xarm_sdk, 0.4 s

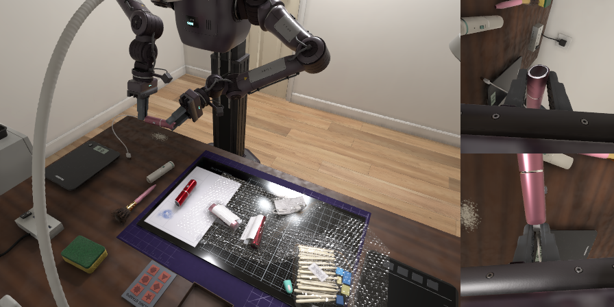R 544 35 180, 27 0 -96, 94 23 26, 9. L 519 136 167, 91 -25 -33, 37 14 92, 25. Camera 1142 709 716, -68 -38 -63, -50 87 1
right.set_servo_cartesian([544.1, 35.3, 179.9, 164.8, 3.3, 102.9])
right.set_gripper_position(67)
left.set_servo_cartesian([519.2, 136.1, 166.6, 109.6, 12.7, 79.4])
left.set_gripper_position(197)

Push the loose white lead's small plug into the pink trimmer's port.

right.set_servo_cartesian([544.2, 35.6, 180.5, 164.9, 3.4, 102.9])
right.set_gripper_position(213)
left.set_servo_cartesian([519.2, 138.0, 166.4, 109.6, 12.7, 79.6])
left.set_gripper_position(0)
